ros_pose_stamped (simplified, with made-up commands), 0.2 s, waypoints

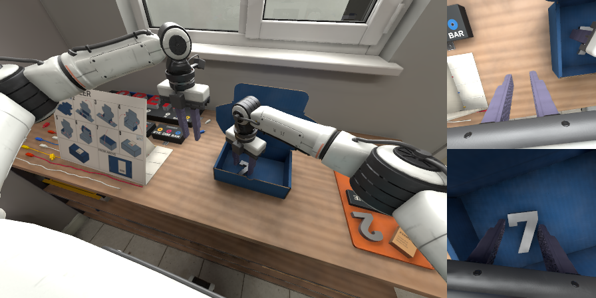R 526 70 798, 8 -4 -100, -44 -90 0, 58. L 488 250 942, 0 0 -100, 0 -100 0, 30. Base. Camera 147 26 1275, 67 22 -71, 32 -95 0
right_pose: {position: {x: 0.5255, y: 0.0703, z: 0.7984}, orientation: {x: 0.973, y: -0.225, z: 0.042, w: 0.011}}
right_gripper: {position: 0.0583}
left_pose: {position: {x: 0.4881, y: 0.2502, z: 0.9422}, orientation: {x: -1.000, y: 0.000, z: 0.001, w: 0.001}}
left_gripper: {position: 0.0304}
base: {forward: 0.0000, left: 0.0000, turn_left: 0.000}

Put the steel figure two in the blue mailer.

right_pose: {position: {x: 0.5225, y: 0.0714, z: 0.8329}, orientation: {x: 0.973, y: -0.225, z: 0.042, w: 0.011}}
left_pose: {position: {x: 0.4879, y: 0.2503, z: 0.9422}, orientation: {x: -1.000, y: 0.000, z: 0.001, w: 0.002}}
base: {forward: 0.0002, left: 0.0000, turn_left: 0.000}
